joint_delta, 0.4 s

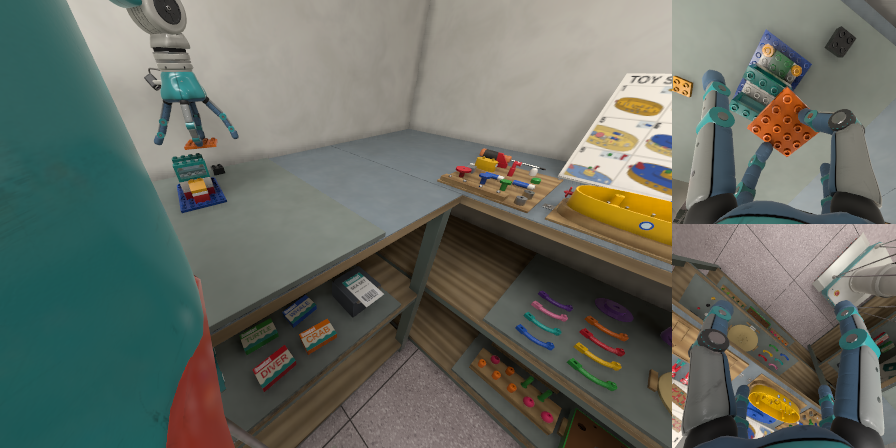R joints 72 73 -47 98 -83 108 133, 455 -361 299, 0 0 -100, 1 100 0, 126, tips 0 -73 123, 72 0 123, 0 72 123, -72 0 123. L joints 49 123 -88 98 -63 54 51, 218 682 146, 1 1 -100, 29 96 1, 44, tips 0 29 123, 81 0 120, 0 -28 122, -75 0 122. Torso joints 462. Base. Head 52 34. Camera 131 69 273, 51 65 -57, 78 -62 0

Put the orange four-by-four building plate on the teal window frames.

Rt500500500i500500500m500500500r500500500 L468532456523534443564485t500493498i504500497m500511496r500500500 B500500500 E500500
